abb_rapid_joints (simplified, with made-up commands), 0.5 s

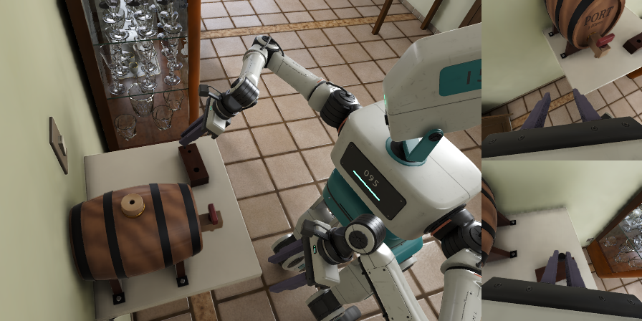R joints 103 77 -84 125 -114 96 78, 472 -409 141, 52 -32 -80, -55 -84 -2, 17. L joints 88 35 -61 120 -103 97 52, 455 69 155, 43 -24 -87, -49 -87 0, 58. Torso joints 310. Base. Camera 747 251 964, -37 -49 -79, -87 49 10
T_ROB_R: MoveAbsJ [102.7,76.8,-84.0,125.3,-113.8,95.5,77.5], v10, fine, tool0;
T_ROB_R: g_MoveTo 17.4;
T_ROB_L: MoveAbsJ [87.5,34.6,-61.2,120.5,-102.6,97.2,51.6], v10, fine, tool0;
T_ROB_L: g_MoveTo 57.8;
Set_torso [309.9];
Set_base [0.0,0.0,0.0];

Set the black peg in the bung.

T_ROB_R: MoveAbsJ [107.2,61.4,-78.6,111.0,-108.6,96.4,68.4], v300, fine, tool0;
T_ROB_R: g_MoveTo 0.4;
Set_base [-0.1,0.0,0.0];
